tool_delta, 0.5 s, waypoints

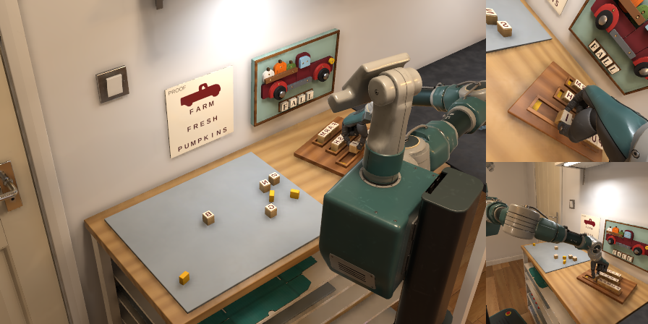R 357 1159 1643, 8 100 -4, -79 9 61, 11, tips 15 28 124, 15 64 125, 6 45 63, -10 42 56, -22 42 51. Base. Camera 1220, 0 60 80, 100 0 0

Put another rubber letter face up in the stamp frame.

R496505509499502499489t500513496i502488496m500500500r500501499l500500500 B500499500
